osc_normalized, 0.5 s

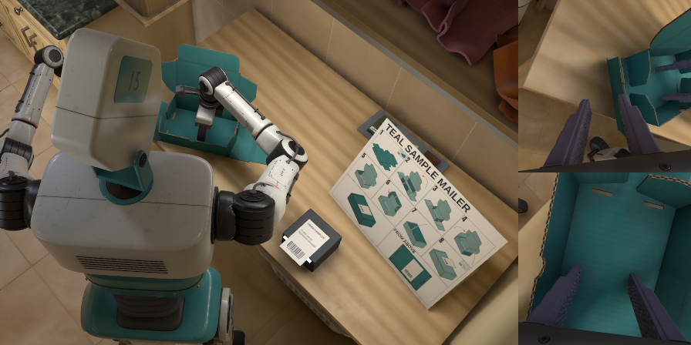R 516 -65 17, 2 17 -98, 99 -11 0, 63. L 567 173 76, 4 -66 -75, -16 -74 65, 38. Base. Camera -417 -262 1430, 49 1 -87, 6 -100 2

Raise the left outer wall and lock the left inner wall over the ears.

[0.000, 0.000, 0.000, 0.000, 0.000, 0.000, 0.01, 0.028, -0.013, -0.225, 0.000, 0.000, 0.000, 0.41, 0.000, 0.000, 0.000]
